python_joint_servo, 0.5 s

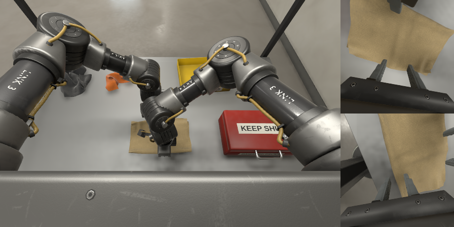R joints 77 -12 -119 105 -69 -21 117, 315 22 68, 5 0 -100, 100 1 5, 36. L joints 85 4 -125 92 -54 -3 6, 450 69 64, -5 0 -100, -15 99 0, 56. Torso joints 854. Base. Head 0 61. Camera 116 0 732, 48 0 -87, 0 -100 0
right.servo_j([1.349, -0.209, -2.083, 1.840, -1.202, -0.372, 2.041])
right.gripper.move(0.036)
left.servo_j([1.477, 0.064, -2.187, 1.600, -0.949, -0.059, 0.111])
left.gripper.move(0.056)
torso.move(0.854)
base.move(0.000, 0.000, 0.000)
head.move(0.001, 1.065)

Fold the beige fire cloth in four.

right.servo_j([1.287, -0.269, -2.107, 1.697, -1.171, -0.373, 1.971])
left.servo_j([1.412, 0.010, -2.180, 1.488, -0.957, -0.045, -0.076])
torso.move(0.855)
